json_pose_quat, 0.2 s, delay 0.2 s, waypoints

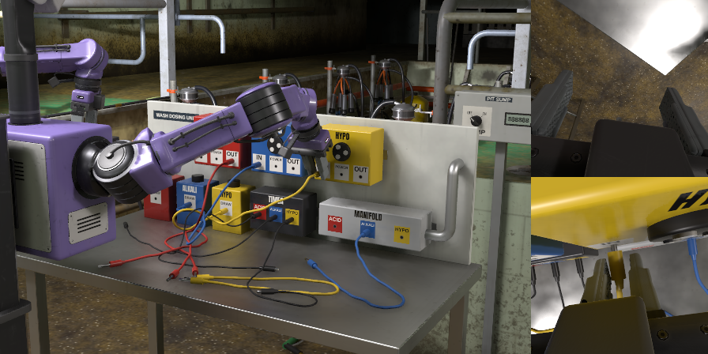R 639 -370 213, 50 0 -87, 0 -100 0, 22. L 441 231 282, -6 13 -99, -91 -42 0, 94. Base. Camera -1002 -1209 610, 84 51 -22, 52 -86 0
{"right": {"position": [0.639, -0.370, 0.213], "rotation": [0.001, -0.966, 0.001, -0.259], "gripper": 0.022}, "left": {"position": [0.441, 0.231, 0.282], "rotation": [0.037, -0.842, 0.536, 0.059], "gripper": 0.094}, "base": [0.000, 0.000, 0.000]}

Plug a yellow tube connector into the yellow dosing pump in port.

{"right": {"position": [0.639, -0.369, 0.212], "rotation": [-0.002, -0.965, 0.001, -0.263], "gripper": 0.000}, "left": {"position": [0.442, 0.232, 0.282], "rotation": [0.036, -0.842, 0.536, 0.059]}}
